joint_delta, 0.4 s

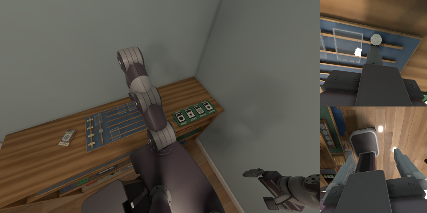R joints -3 -11 24 126 0 41 3, 303 -174 192, 0 0 -100, 0 -100 0, 94. L joints 86 48 -4 112 1 23 -4, 87 585 32, 1 1 -100, 99 -13 0, 0. Torso joints 734. Base. Head 59 56. Camera -23 62 737, 29 47 -83, 85 -52 0

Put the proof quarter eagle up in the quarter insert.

R498500500500499500503500 L498512495478494515508501 E499500
